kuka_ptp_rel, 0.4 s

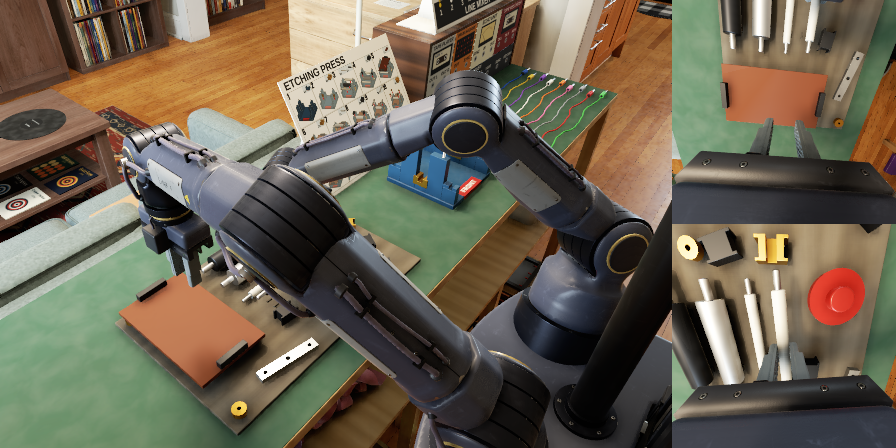R joints -49 64 -33 71 14 60 112, 516 65 61, 0 0 -100, -100 1 0, 15. L joints 8 36 15 71 -30 78 -78, 555 261 177, 0 0 -100, -100 0 0, 29. Torso joints 530. Base. Camera -5 576 773, 48 -60 -64, -77 -63 1

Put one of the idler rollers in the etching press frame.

R: PTP_REL {A1 2.36, A2 -7.44, A3 3.85, A4 0.80, A5 -6.93, A6 4.22, A7 -21.54}
R: GRIP(0.0)
L: PTP_REL {A1 -0.01, A2 0.06, A3 0.00, A4 -0.09, A5 0.00, A6 0.04, A7 -0.02}
